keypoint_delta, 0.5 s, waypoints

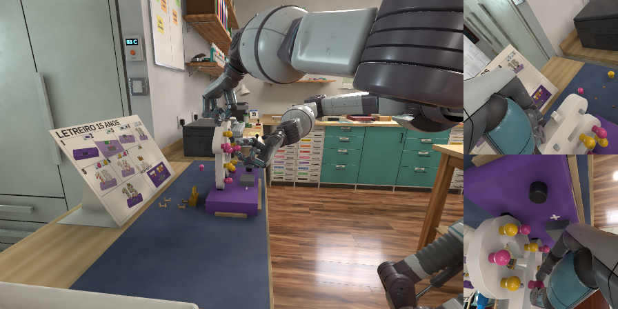R 30 188 736, -81 -34 -48, -6 85 -52, 5, tips 23 39 153, 24 73 154, 9 56 79. L -45 105 751, -1 100 0, 85 1 -53, 0, tips 29 -54 100, 26 -60 154, 8 -55 93. Base. Camera 354, 0 27 96, 100 0 0

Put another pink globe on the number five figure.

R492511499507483506503474512t501506498i501493498m500500500 L501500500498500500498500500t500499500i500500501m500500500 B500500500
